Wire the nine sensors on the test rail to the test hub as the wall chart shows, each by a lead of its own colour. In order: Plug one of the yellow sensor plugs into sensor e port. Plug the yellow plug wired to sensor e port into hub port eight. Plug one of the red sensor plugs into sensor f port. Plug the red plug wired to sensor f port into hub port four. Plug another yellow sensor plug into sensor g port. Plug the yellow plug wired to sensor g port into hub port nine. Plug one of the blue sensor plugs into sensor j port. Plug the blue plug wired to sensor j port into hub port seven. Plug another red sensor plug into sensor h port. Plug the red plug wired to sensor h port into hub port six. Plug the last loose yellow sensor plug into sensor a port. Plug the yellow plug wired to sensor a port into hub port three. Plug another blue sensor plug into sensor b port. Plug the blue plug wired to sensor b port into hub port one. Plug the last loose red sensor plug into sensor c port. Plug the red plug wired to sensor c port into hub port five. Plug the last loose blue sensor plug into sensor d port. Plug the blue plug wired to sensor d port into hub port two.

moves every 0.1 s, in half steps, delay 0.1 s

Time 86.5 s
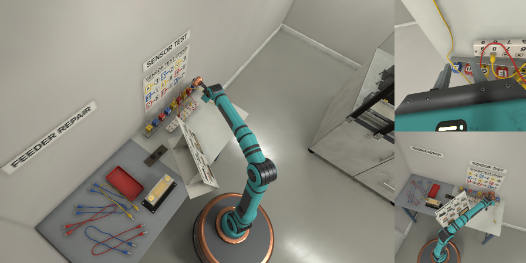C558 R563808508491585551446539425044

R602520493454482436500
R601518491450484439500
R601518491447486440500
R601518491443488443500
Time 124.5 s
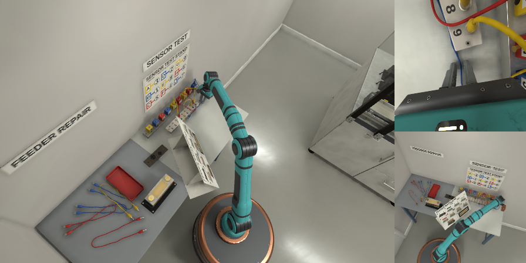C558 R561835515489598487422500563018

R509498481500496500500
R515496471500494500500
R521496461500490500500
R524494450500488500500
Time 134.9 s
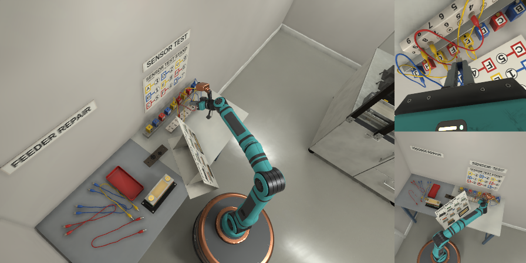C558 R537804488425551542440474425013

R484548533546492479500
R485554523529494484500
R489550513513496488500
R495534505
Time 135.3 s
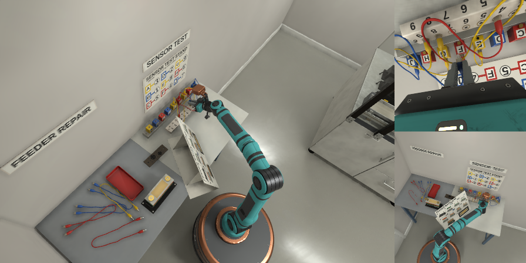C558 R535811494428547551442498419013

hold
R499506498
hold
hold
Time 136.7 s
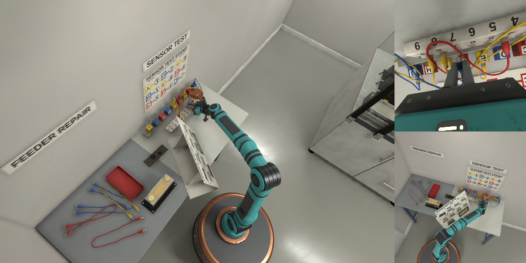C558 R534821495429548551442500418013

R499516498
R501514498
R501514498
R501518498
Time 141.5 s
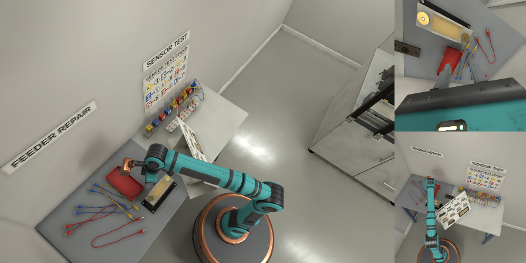C558 R482779335487598485506486401044

R446610378530462442500
R448616385531466444500
R452622393528470449500
R455626402525476454500
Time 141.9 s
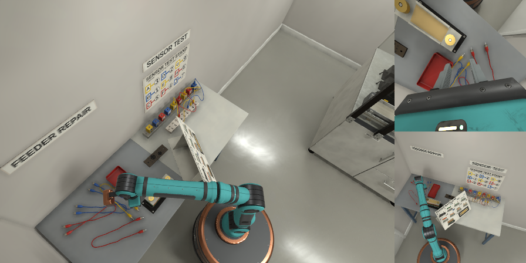C558 R473795317518598502523497403044

R463626415520480459500
R471622429515484465500
R482606447509488473500
R493590465504494478500
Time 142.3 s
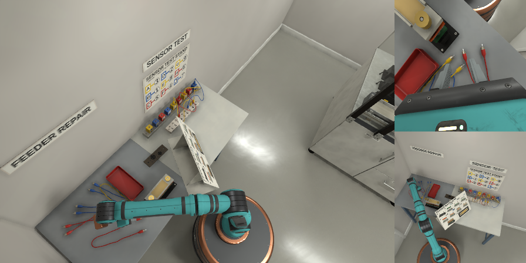C558 R467812306536592514533502405044

R501564479502496485500
R504542491
R503522497501500496500
R504510499
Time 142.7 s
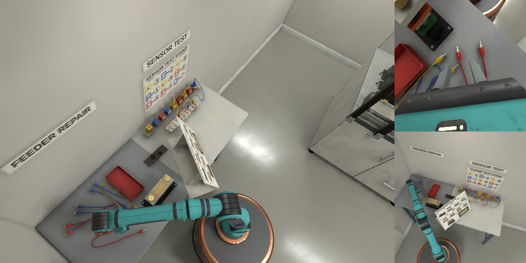C558 R466824301544588517536500407044

hold
hold
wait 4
R505496503
hold
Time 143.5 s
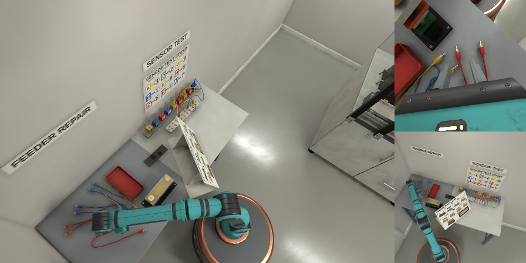C558 R466826301545588517535500406044

hold
hold
hold
R513510509500498500483
R523522517500496500500
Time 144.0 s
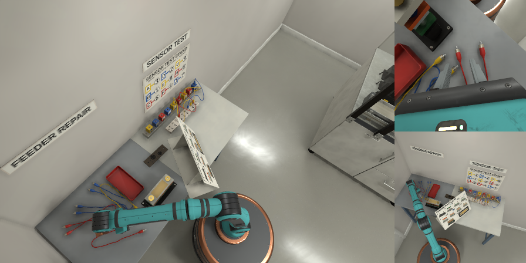C558 R467826301545588517535500406043

R533532522
R537536521500496500500
R533532516
R525530510
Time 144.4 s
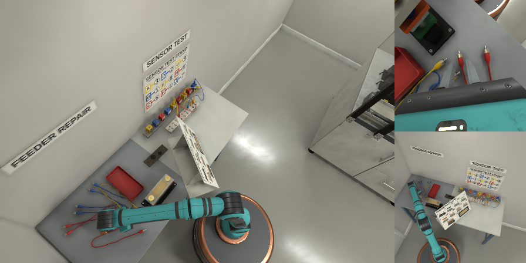C558 R471831304545587518537500407027

R516522506
R509516504
R505510503
R504504501500500500473
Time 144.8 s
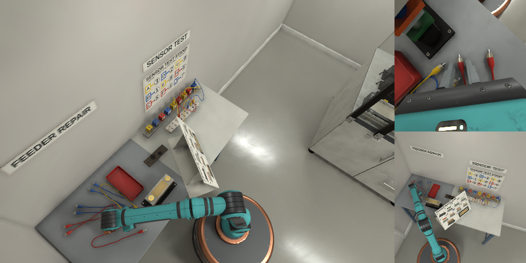C558 R473835305545587518538500407027

hold
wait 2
R502494499
R504472499500500506500
R506440498497500513500
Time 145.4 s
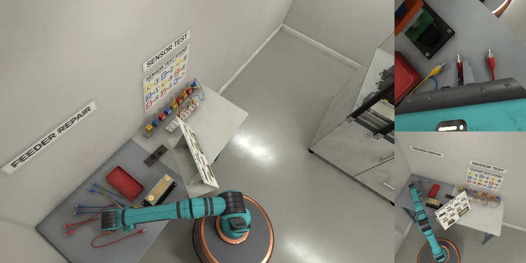C558 R473835305545587518538500407013

R511396495494500522500
R518358489487498530500
R521326480483496538500
R526308472477492544500
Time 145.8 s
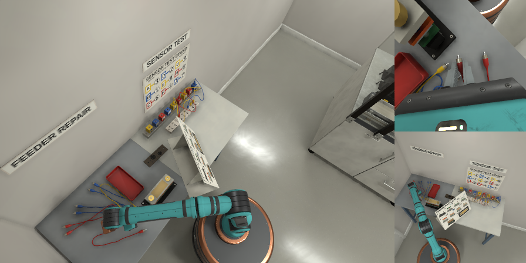C558 R474824305537591516538501407013

R527304468473488547500
R526310466471486545500
R525328468472484541500
R521348471474484536500
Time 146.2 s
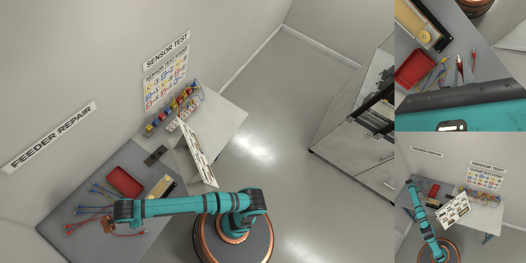C558 R477799301518598508541499409013

R518376476479486530500
R516400481482488526500
R511428487486492518500
R508450492491494513500
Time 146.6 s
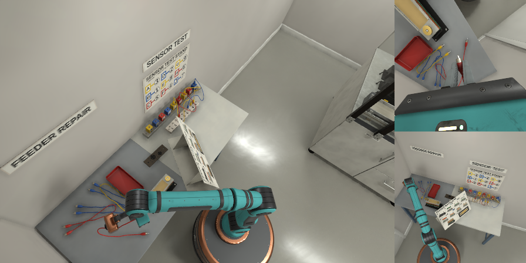C558 R480777296499600495549496413013

R507470494
R505482497
hold
hold
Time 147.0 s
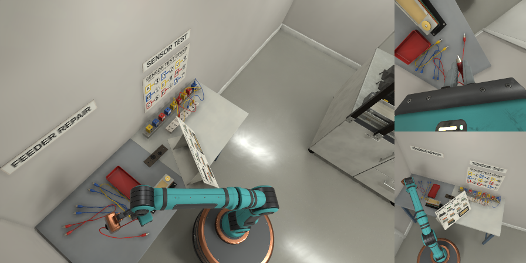C558 R481769295492599490552496415013

hold
R502498501
hold
hold
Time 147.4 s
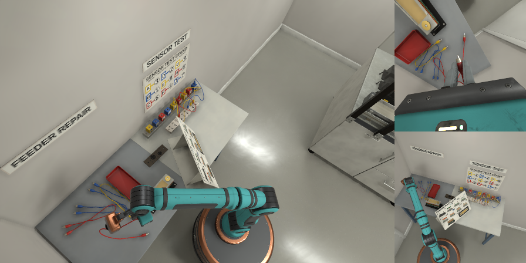C558 R481769295492599490552496415013

hold
hold
hold
R504478499499500504500
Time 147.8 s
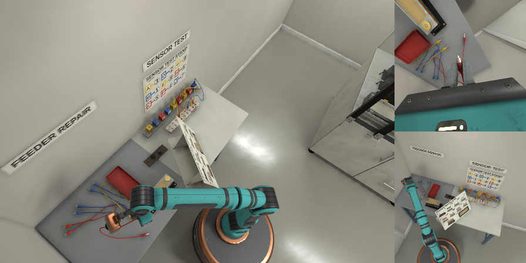C558 R480769295492599490552496415013

R504456499498500509500
R507422494496498516500
R510394489494496522500
R511370487491494529500
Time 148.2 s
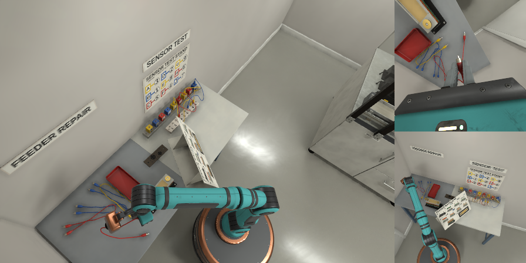C558 R481764295489599490552497415013

R510354485487490535500
R508346490483488538500
R504346493482486540500
R501354498481484538500
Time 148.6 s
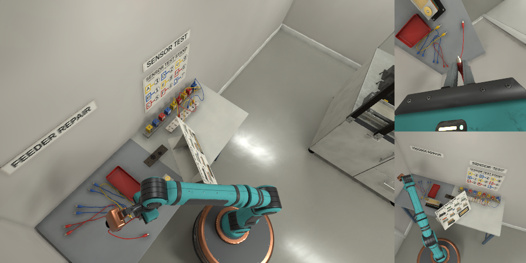C558 R482744293474595484556501417013

R498364501481480538500
R497370505484480540500
R496372507484478542500
R499362511487480543500
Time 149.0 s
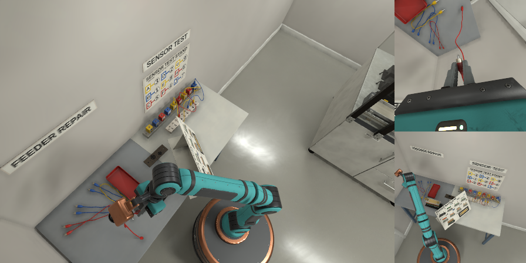C558 R481724292459587472563505423013

R502350516488480547500
R507336525489482551500
R514326536492484556500
R524318550495488559500
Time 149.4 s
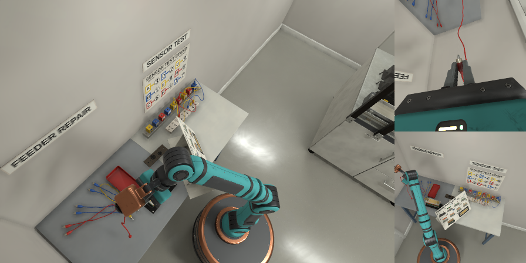C558 R480706294446575463568514428013

R531316562498490561500
R541318576500494562500
R548324586502498562500
R558340600505502559500
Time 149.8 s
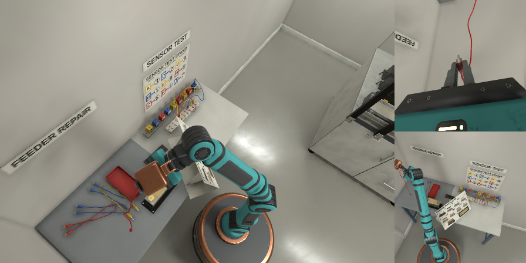C558 R484676302427553457565535433013

R570356614506508554500
R582384629508512545500
R596410640507518535500
R607438649505524526500
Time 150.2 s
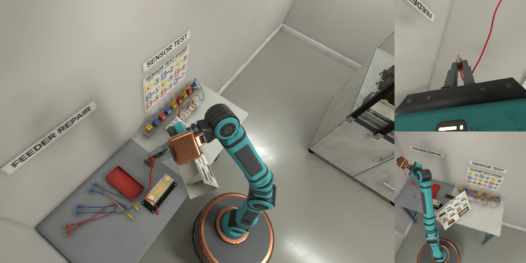C558 R493654318414532459552553433013

R612460656503528520500
R617478657502534516500
R616490655504536514500
R614496654504538514500
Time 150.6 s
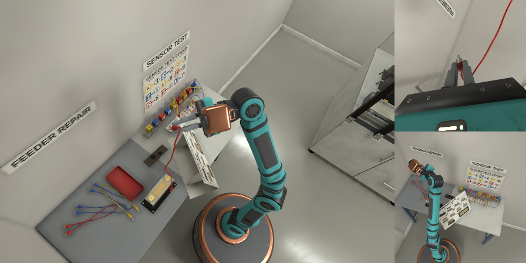C558 R507646337408522469538560430013

R614498654504540514500
R614500656506542513500
R617504657505544511500
R619506658507546511500
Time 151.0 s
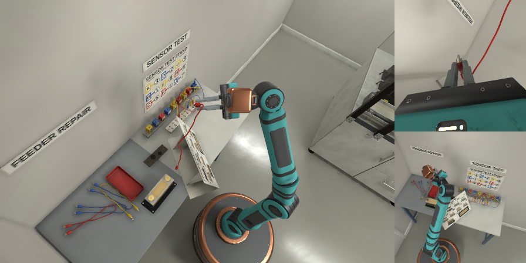C558 R526645363402515489518564425013

R622514660508546508500
R623524664510548506500
R628544668506548500500
R633568671503548495500
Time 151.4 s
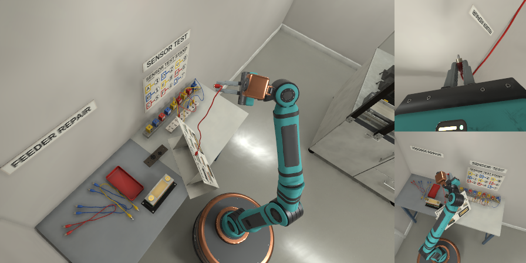C558 R543647387401510511498567426013

R636596673495548491500
R635624671489546489500
R631648662480542489500
R626668652473538491500
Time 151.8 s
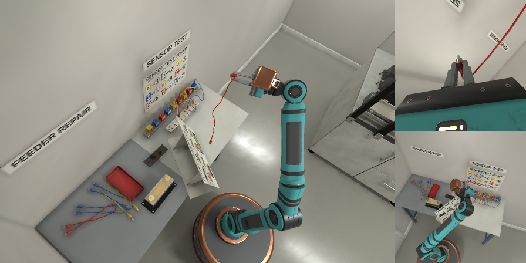C558 R563658412407512534483567428013

R617680641467532492500
R607686629464528495500
R595686613464524495500
R585686601464520497500
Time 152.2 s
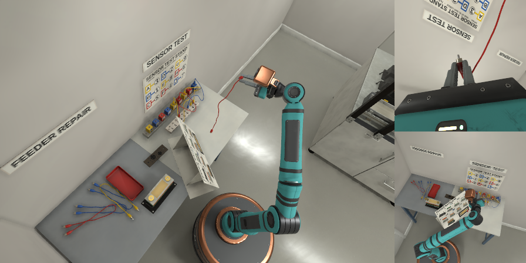C558 R580683434414521547472557423013

R572682590464518497500
R561676581465514499500
R540664580467508501500
R518650582469504500500
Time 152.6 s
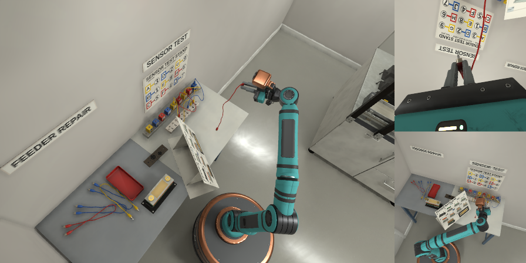C558 R592711449419530550465542417013

R486636595473496499500
R457620609475490499500
R427604621479486499500
R405588631484482500500
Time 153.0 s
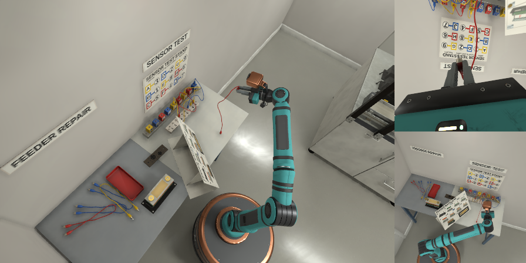C558 R592733463419538545465529411013

R389578634488482501500
R381570636490480501500
R379570634492482500500
R377570635492482500500
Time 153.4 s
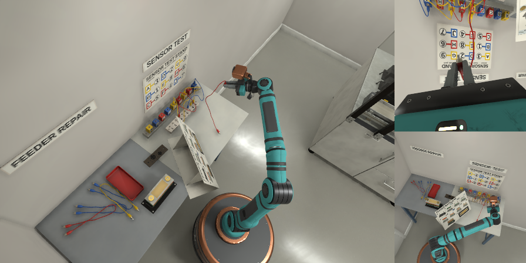C558 R580745481416541535472522407013

R378576632492484502500
R382582629494486502500
R388590621494486502500
R392596614494488500500
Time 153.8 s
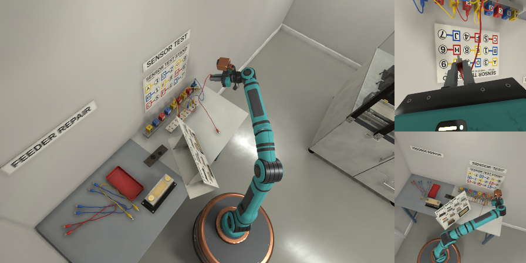C558 R561756501413543525481518403013

R403602603492490500500
R415608591489492499500
R431612575489494499500
R443616557487494497500
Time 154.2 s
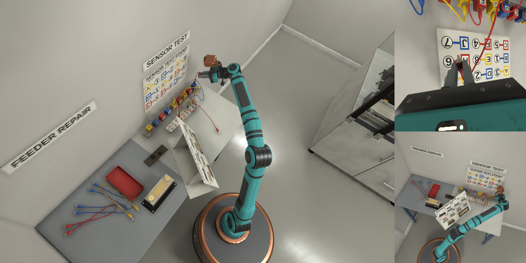C558 R544773521412544517488513402013

R459614540487496497500
R472612526484498496500
R483600515485498498500
R489584507487500497500
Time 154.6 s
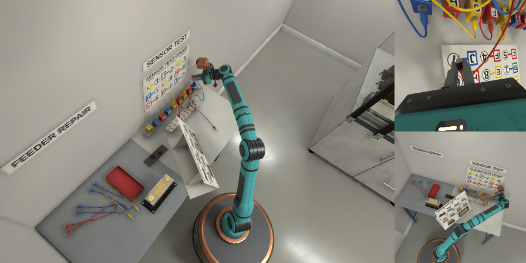C558 R536790529412546512490507401013

R496560499491500496500
R498538499493500498500
R499518496
hold
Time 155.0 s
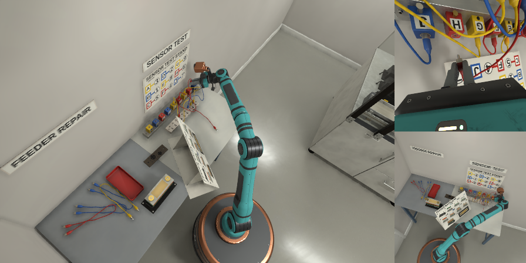C558 R535801530413548509490501400013

hold
hold
hold
hold
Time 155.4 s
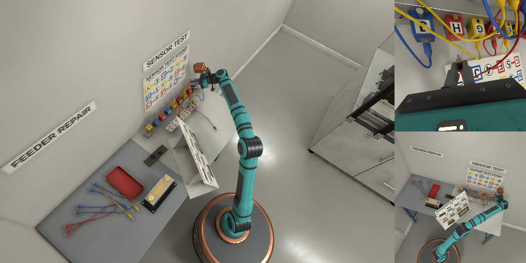C558 R535803530413548508491500400013

hold
R498496494
hold
hold
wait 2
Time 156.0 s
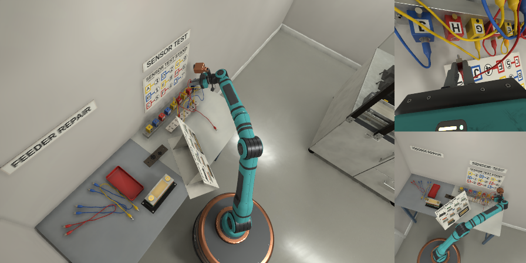C558 R535803530413548508491500400013

R499510496
R497524497
R497534497
R498538499
